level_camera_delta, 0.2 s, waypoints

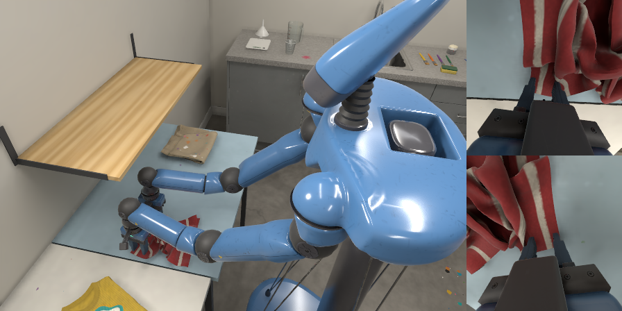R -302 1067 919, -1 100 0, -98 -1 22, 36. L -329 1068 760, 0 100 0, 94 0 -35, 36. Base. Camera 1851, 2 62 78, 100 -2 0

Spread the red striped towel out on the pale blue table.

R500502500500500500494 L500503500500500500494 B500500500
